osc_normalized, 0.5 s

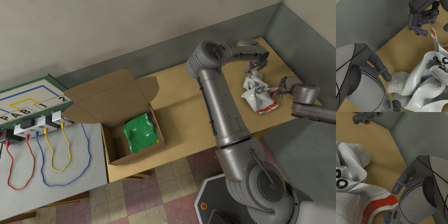R 703 148 882, 13 3 -99, 97 20 14, 20, tips 15 25 122, 17 76 124, 7 47 80, -11 43 72. L 735 320 927, 2 2 -100, -69 72 0, 23, tips 15 -24 122, 17 -78 124, 7 -47 80, -11 -43 71. Base. Camera 20 378 1693, 30 31 -90, 50 -86 -12

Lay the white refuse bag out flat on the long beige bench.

[0.010, 0.002, -0.060, -0.004, 0.001, -0.009, 0.87, 0.013, 0.060, 0.001, 0.012, -0.056, 0.001, 0.000, 0.000, 0.000, 0.000, 0.000, 0.000, 0.357, -0.285, -0.222, -0.033, 0.029, -0.038, 0.57, 0.000, 0.000, 0.000, 0.000, 0.000, 0.000, 0.000, 0.000, 0.000, 0.000, 0.000, 0.000, 0.000, 0.000, 0.000]
